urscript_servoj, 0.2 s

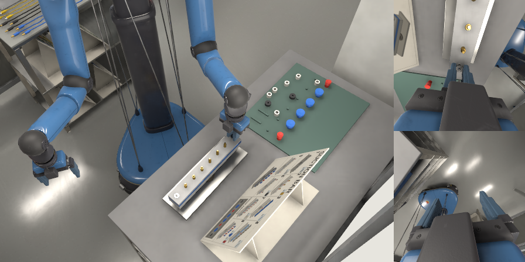R joints 24 9 105 0 -114 -24, 445 -378 135, 0 0 -100, 0 -100 0, 94. L joints 3 3 108 0 -111 -61, 445 234 113, 0 0 -100, -85 -53 0, 17. Torso joints 733. Base. Camera 1078 -38 1207, -53 12 -84, 27 96 -4
servoj([0.4192, 0.1559, 1.8281, 0.0019, -1.9826, -0.4185]) # right
rq_move(0) # right
servoj([0.0491, 0.0527, 1.8837, -0.0013, -1.9374, -1.0621]) # left
rq_move(209) # left
set_torso([0.733])
set_base([0.000, 0.000, 0.0000])

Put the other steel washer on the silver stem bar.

servoj([0.0490, 0.0495, 1.8703, -0.0013, -1.9204, -1.0619]) # left
rq_move(216) # left
